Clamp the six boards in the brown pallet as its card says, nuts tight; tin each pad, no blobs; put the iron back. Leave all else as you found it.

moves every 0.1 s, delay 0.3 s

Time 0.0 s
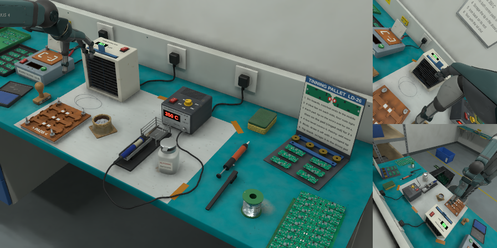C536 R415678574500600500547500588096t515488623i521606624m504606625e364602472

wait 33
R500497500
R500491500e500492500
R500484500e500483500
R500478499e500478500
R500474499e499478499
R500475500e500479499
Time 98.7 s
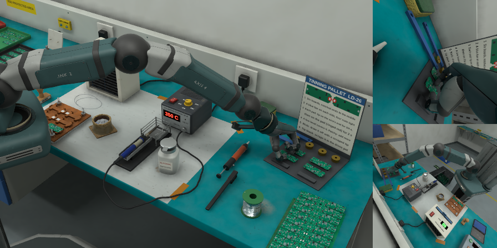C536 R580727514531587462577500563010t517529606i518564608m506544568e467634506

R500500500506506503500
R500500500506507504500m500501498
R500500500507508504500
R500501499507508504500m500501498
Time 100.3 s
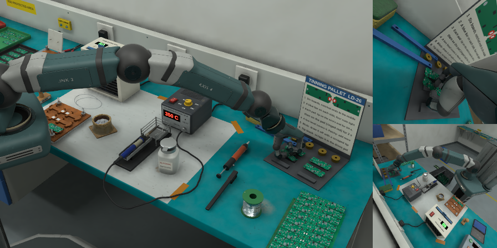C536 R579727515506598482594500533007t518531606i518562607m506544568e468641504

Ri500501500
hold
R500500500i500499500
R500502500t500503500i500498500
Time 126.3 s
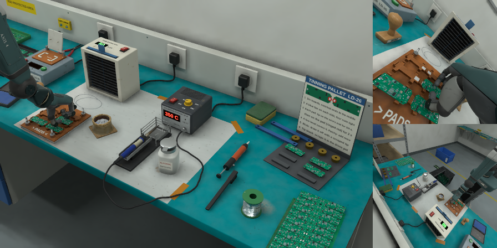C536 R402725556504600501562497578009t518530607i518564607m506544568e368589510

hold
Rt500501500m500500501
hold
Ri500498501
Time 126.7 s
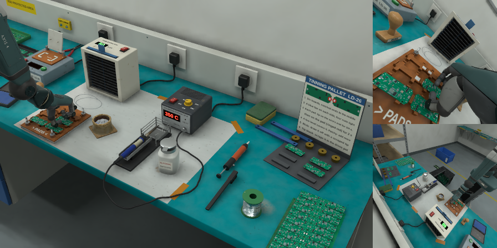C536 R402725556504600502562496578009t518530606i518564607m506544568e368589510

Rm500500501
hold
Rt500501500i500499501
Rt500501500i500499500m500500499
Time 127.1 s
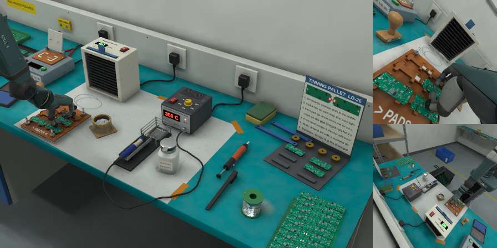C536 R402725556504600502562496578009t518530606i518564607m506544569e368589510

Rt500498500i500502500
Rt500497501i500503500
Rt500497500
hold
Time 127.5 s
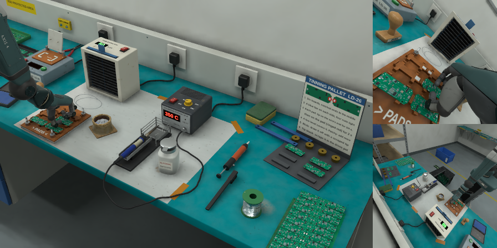C536 R402725556504600501562496578010t518530606i518564606m506544569e368589510

R500498500i500499500
R500489500i500499500
R500476500t500498501m500500501
R499463499t500499501i500501501m500500503
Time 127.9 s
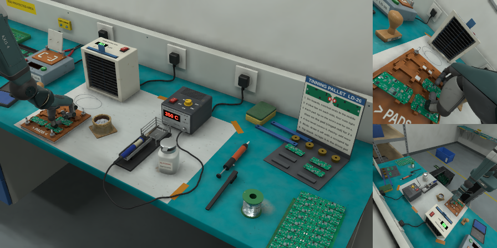C536 R402725556504600501562497578013t518528606i518567607m506544569e368589510

R500455499m500500504
R500450500m500500504
R502448499
R505448497500501500500i499501500m500500502
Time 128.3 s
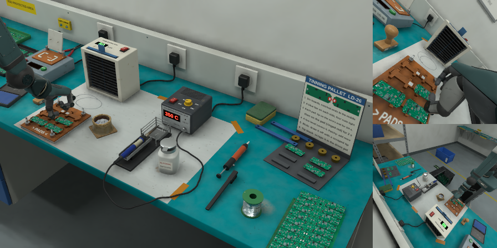C536 R402710555504600501562497578014t518526607i518567607m506544571e360580500

R514455491499502499500
R528471483498504497500
R539488476498505496500
R544499473497506496500
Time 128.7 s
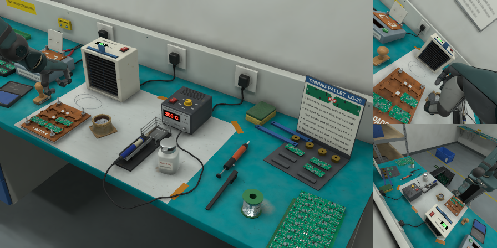C536 R405689554505600501564496577015t518526607i517568607m506544574e348571485

R546504472497505495500
R546506471496505495500
R547507470496505495500
R547507470496505495500
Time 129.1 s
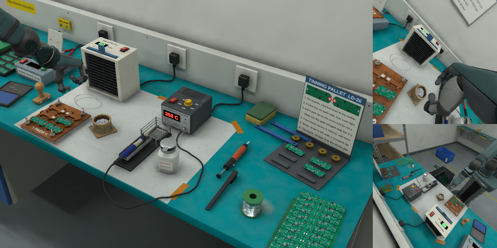C536 R423686543511599497569495572015t518526607i517568607m506544574e352572483

R546506470496504495500
R546506470496504495500
R547507470496503496500
R547507470495503496500
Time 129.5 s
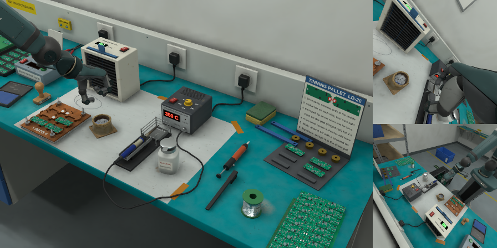C536 R442688531517598490574494567015t518526607i517568607m506544574e361575484

R546506470495503496500
R545506470495502496500
R545506471495502496500
R546506471495501496500
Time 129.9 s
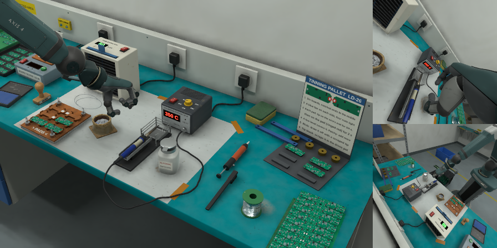C536 R463691519521596483577495564015t518526607i517568607m506544574e373580483

R546506471495501496500
R545506471495501496500
R545506471495500496500
R545506472495500497500
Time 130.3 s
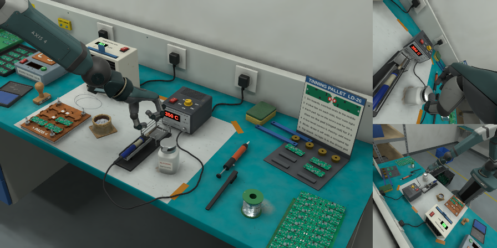C536 R483693506525594475578496563015t518526607i517568607m506544574e384587481

R545506472495500497500
R545506472495500497500
R544506472494499497500
R543506473494499497500
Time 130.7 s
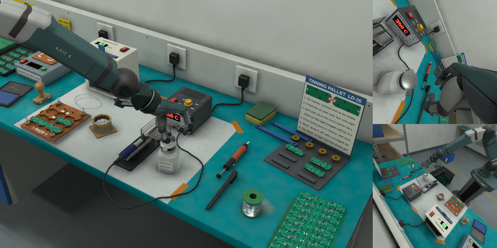C536 R503696494529590468578497563015t518526607i517568607m506544574e395598478

R539505477495499497500
R529504482
R518503489498500498500
R508501495
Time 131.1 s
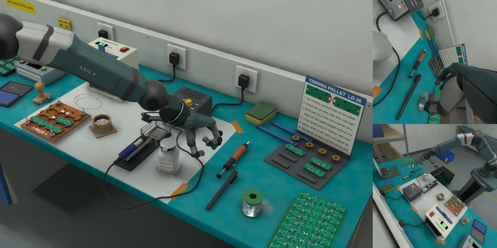C536 R521698482532586461577500564015t518526607i517568607m506544574e405612474

hold
hold
hold
B503500499
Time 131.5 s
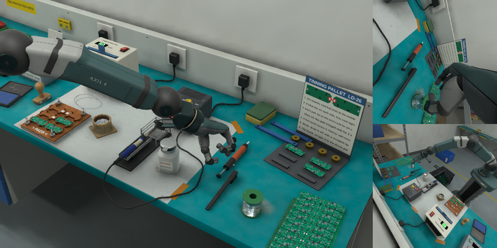C536 R526699479533585460577500564015t518526607i517568607m506544574e408616473

B512500497
B523500495
B534500492
B544500489
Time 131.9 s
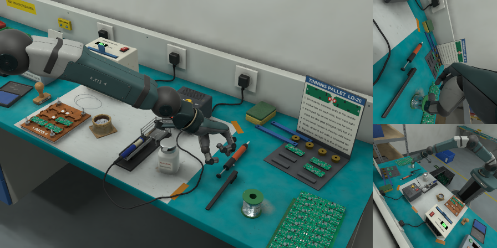C536 R527698480534585460577499563015t518526607i517568607m506544574e410616474

B553499487
B559499486
B563499487
B565499487
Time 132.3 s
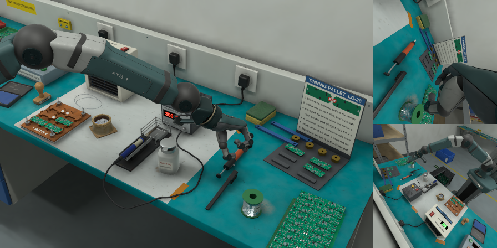C536 R543699484532585459579500561015t518526607i517568607m506544574e425616482

B565499486
B563499486
B559499487
B552499489
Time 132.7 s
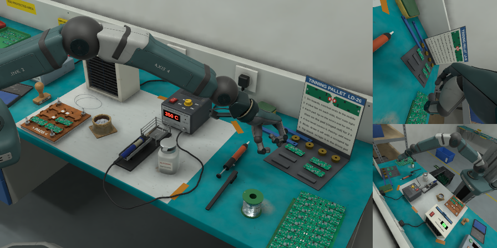C536 R568699491530585457582500558015t518526607i517568607m506544574e449616493

B544499491
B535500494
B525500496
B513500497
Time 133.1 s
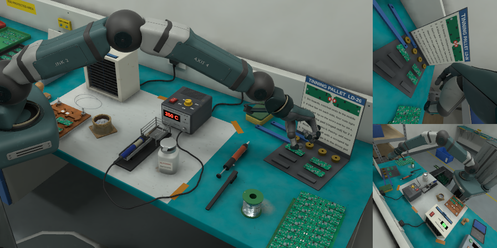C536 R588699495529585456584500555015t518526607i517568607m506544574e470616501

hold
hold
hold
hold
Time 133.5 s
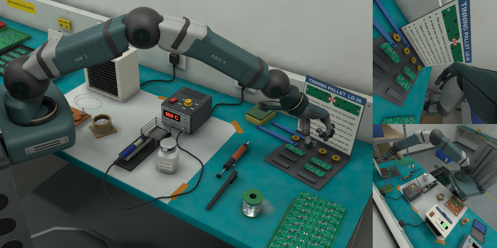C536 R594699496528585456584500554015t518526607i517568607m506544574e476616504

hold
hold
R501506501
R501513501
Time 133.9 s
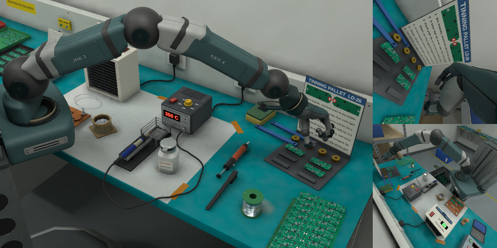C536 R594699496528585456584500554015t518526607i517568607m506544574e476616504

R501516501
R502515501499499500500
R502516502
R502516502
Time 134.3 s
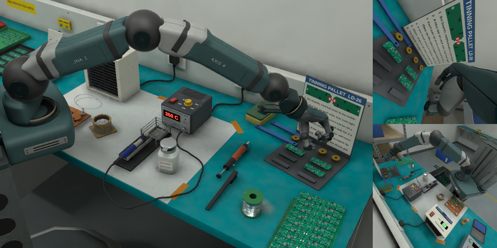C536 R594703496528585456584500554015t518526607i517568607m506544574e477619504

R501516501
R501515501
R501515502500499499500
R502515502
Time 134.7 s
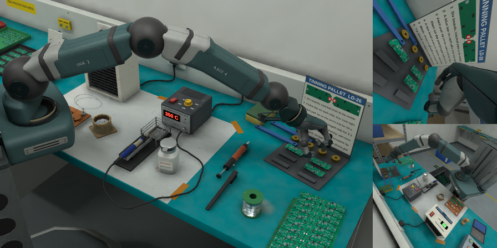C536 R595710497529585456584500555015t518526607i517568607m506544574e479624504

R501515501
R501514501
R501508501
hold
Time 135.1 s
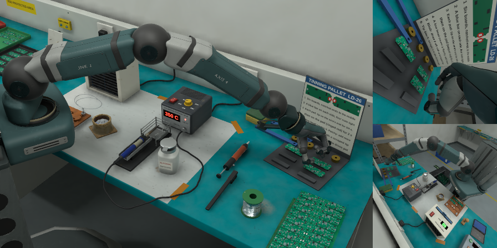C536 R596717498530585456583500555015t518526607i517568607m506544574e480628504

hold
hold
hold
hold
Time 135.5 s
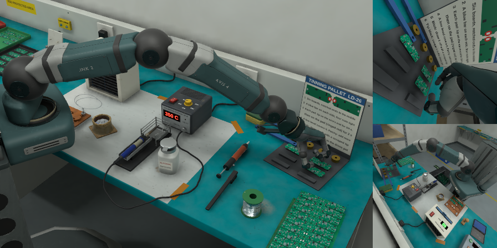C536 R596719498530585456583500555015t518526607i517568607m506544574e481630504

R499510502
R499519503500499500500
R500518502
R500512501
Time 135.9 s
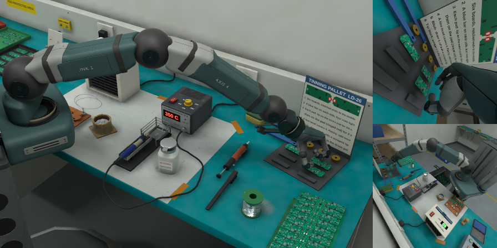C536 R596721498530585456583500555015t518526607i517568607m506544574e481631504

R500506501
hold
R500500500
Rt500505499i501495500
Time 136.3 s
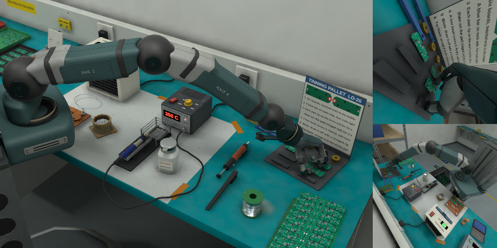C536 R596727499530585456583500556015t518526607i517568607m506544574e482635505

hold
hold
Rt499500500i499500500
Rt500500499i500498499m500500499
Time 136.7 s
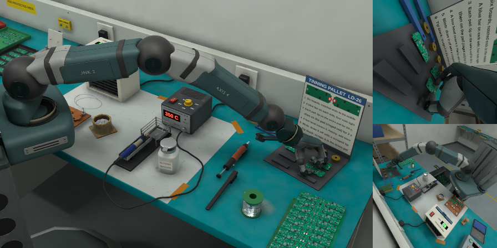C536 R596727499530585456583500556010t518529606i518565608m506544574e482635505

Ri500497499m500500497
Rt500502499
Ri500497499m500500497
Rm500500497
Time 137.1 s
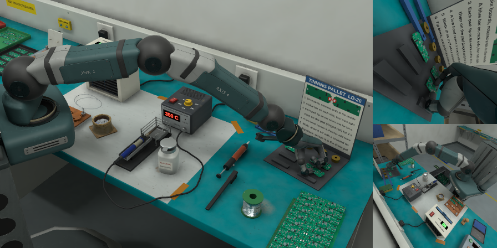C536 R596727499530585456583500556010t517529606i518564608m506544573e482635505

Rm500500497
Rt500501499
hold
R500500500501501501500
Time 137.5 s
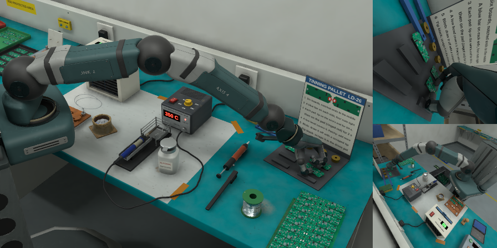C536 R596727499530585456583500556010t517529606i518564608m506544569e482635505

R500500500504504502500
R500500499506506503500
R500500499507507504500
R500500500507507504500
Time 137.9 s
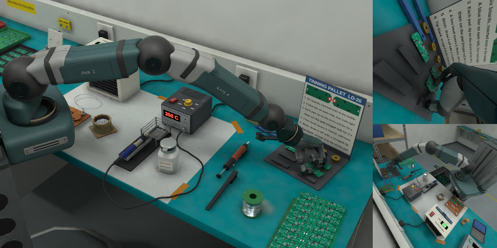C536 R596727499528586457584500554010t518529606i518564608m506544568e482635505

R500501500507508503500
R500501500507508503500
R500500499507508504500t500502499
R500501499507508504500m500500499
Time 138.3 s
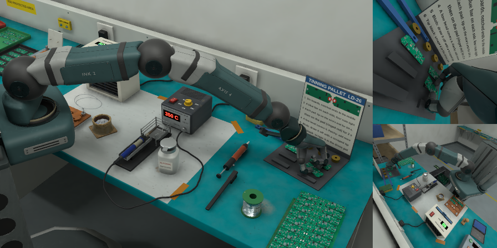C536 R595727499518592464590499544010t517529606i518564608m506544568e483637504

R500501500506507503500
R500501500504504502500t500501500i500499500
Rt500500499i500499500m500500501
R500501500500500500500t500497500i500502500m500500501
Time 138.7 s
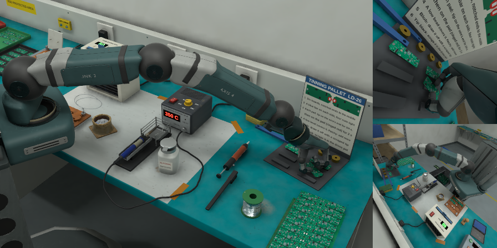C536 R595727499510596472594500533010t517529606i518564608m506544568e483640504

Rt500496501i500503500
Rt500497500
Ri500503500m500500503
R500500500m500500504
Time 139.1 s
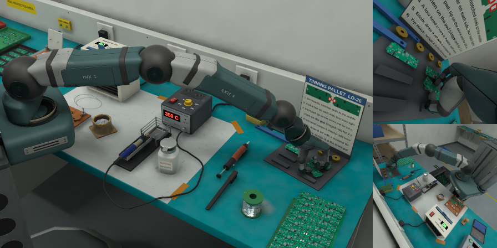C536 R595727499509596473595501532013t517527606i518565608m506544568e483641503

R500501500m500500504
R500502500t500505500i500495500m500500504
Ri500495500
Ri500495500
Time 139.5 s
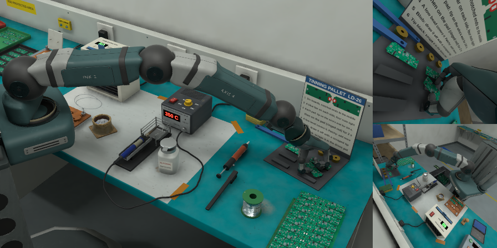C536 R595728499509596473595500532015t517526606i518568608m506544572e483641503

Rt500499500
Rt500499499i500498499m500500499
Rt500502499i501496498m500500497
Ri500497499
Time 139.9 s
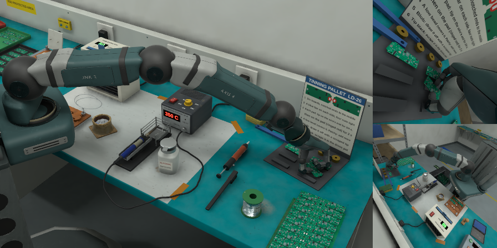C536 R595728499509596473595500532010t517529606i517565608m506543574e483641503

Rt500504499m500500497
Ri501496499m500500497
Rt501504498i501495498m500500497
Rm500500497
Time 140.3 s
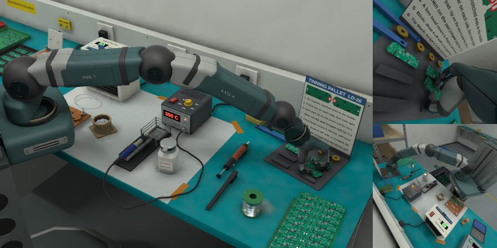C536 R595728499509596473595500532010t517529606i518564608m506543571e483641504

hold
Rm500500497
hold
R500496500m500500497
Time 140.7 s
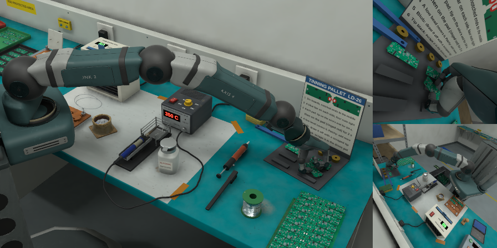C536 R595728499509596473595500532010t518529606i518564608m506543568e483641503

R500488500
R501475499t500503498i501496498m500501498
R500465499t499501499i500497499
R495458503m500501501
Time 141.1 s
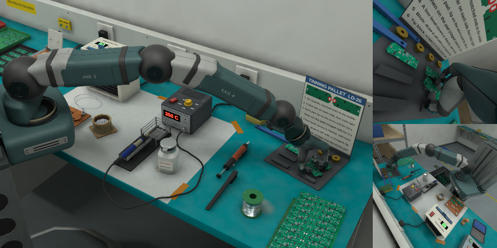C536 R595725499509596473595500532010t518529606i518564608m506544565e483639504

R489455507501500500500m500500502
R478462513m500500503
R466474520502500501500
R458484524502499501500
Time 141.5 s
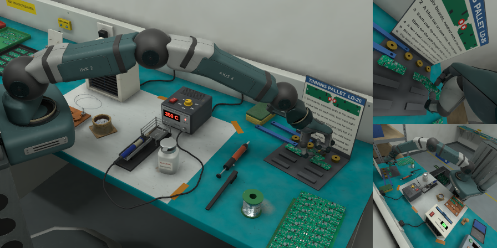C536 R593708501509596473595500532011t518529606i517564608m506544565e479625504

R455489526502499501500t500502499i501496498
R454492527503499501500
R455492527503499502500t500503499i501495498m500500499
R455492527503498502500m500500498
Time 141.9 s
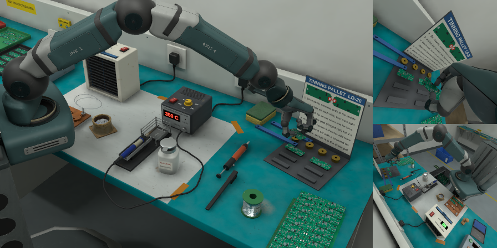C536 R576700510509597477594499533011t518529606i517564608m506544567e469604508

R456492527502498501500t500504498m500500497
R455492527502498501500i501495498
R455492528502497502500m500501498
R455491528502497502500
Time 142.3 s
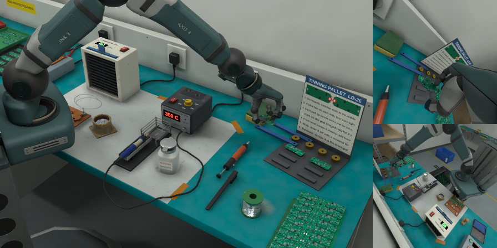C536 R556696522509598480593498536011t518529607i518564608m506544565e456590512

R456491528503497502500
R455492528503496502500
R455492528502496502500
R456491528502495502500
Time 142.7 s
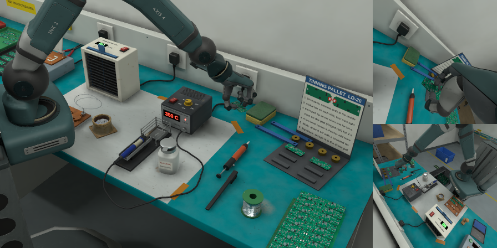C536 R536692533509598484592498540011t518529607i518564608m506545563e443580515

R456491528502495502500
R455492528502494502500
R455492529502494502500
R455491529502493502500
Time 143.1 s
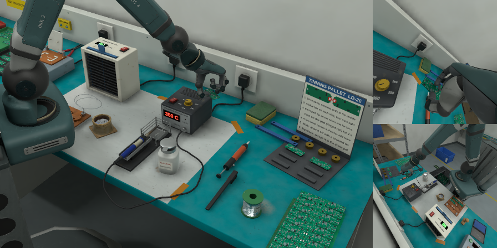C536 R517688544508599488589499546011t518529607i518564608m506545563e429574516

R455491529502493502500
R455491529502492502500
R455491530502491502500
R455491530502491503500
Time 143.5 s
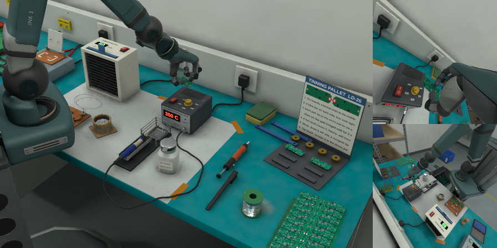C536 R497685556507599492583499555011t518529607i518564608m506545563e415569515

R454491530502490503500
R454491530502490502500
R454491530502489502500
R453491531502488503500
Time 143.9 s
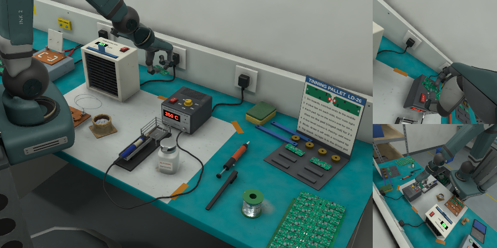C536 R478681567505600495575499566011t518529607i518564608m506545563e404568510

R453491531502488503500
R454492530501488503500
R455491529501488503500
R462492525501490503500
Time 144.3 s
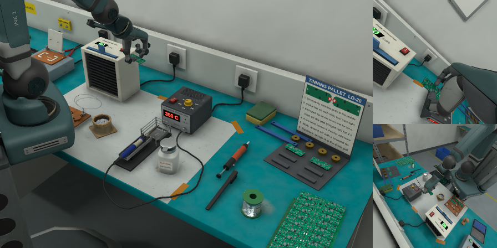C536 R458677579503600498563500578011t518529607i518564608m506545563e397567504

R471494519501492502500
R482497513
R491499507501498501500
Rt500502499i500496499
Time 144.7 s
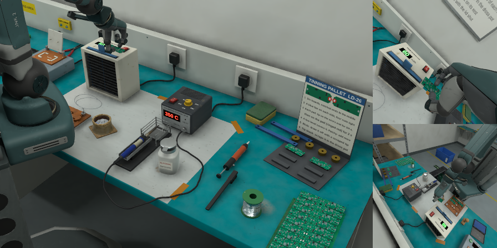C536 R443674588501600499550501586011t518529607i518564608m506545563e395568501

Rt500501499i500497499m500499502
Rm500499503
Rm500499503
Rm500499502
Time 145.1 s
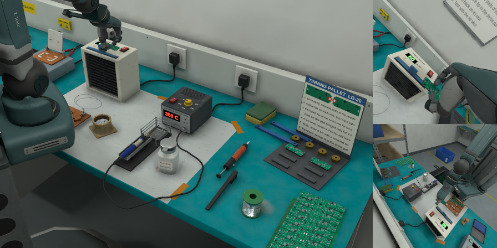C536 R441674589500600500549500587011t518529607i518564608m506545563e396568501

B495500499
B485500497
B474500496
B463500494
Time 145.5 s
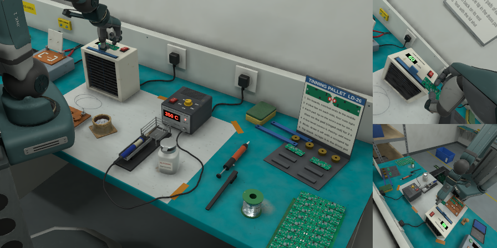C536 R441674589500600500549500587010t518529607i518564608m506544567e395568501

B454500492
B446501490
B441501489
B437501490
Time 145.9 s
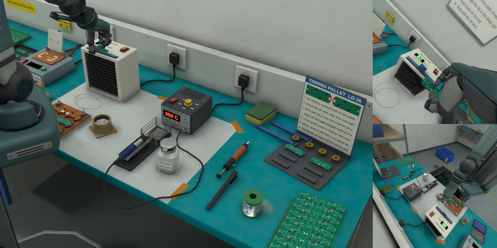C536 R428674581500600500550500586010t518529607i518564608m506544567e382568494

B435500491
B434500490
B437501489
B441501489
